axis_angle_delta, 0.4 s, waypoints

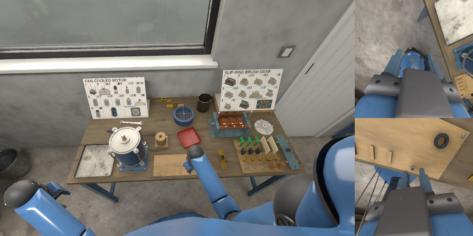R 385 -165 54, 0 0 -100, 30 -95 0, 27. L 332 442 224, 13 12 -98, 67 -75 0, 58. Base. Head -13 53. Camera 102 -16 953, 59 -13 -80, -22 -98 0

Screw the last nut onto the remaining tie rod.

right position: 0.1 0.3 -2.3; rotation: 0.02 0.00 1.00 18.8
left position: 0.0 0.0 0.0
base: 0.0 0.0 0.0
head: 0.1 -0.1
